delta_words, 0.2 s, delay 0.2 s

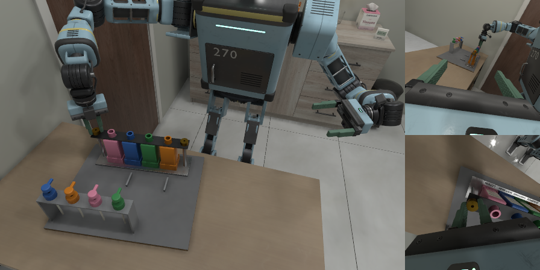R -352 610 666, -1 100 0, 90 1 43, 24. L 390 508 622, -99 7 -9, -9 -8 99, 110. Base. Camera 1560, 2 69 73, 100 -3 0

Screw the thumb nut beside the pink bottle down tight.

R near 1 tipaway 0 open 14 L right 0 B500500500
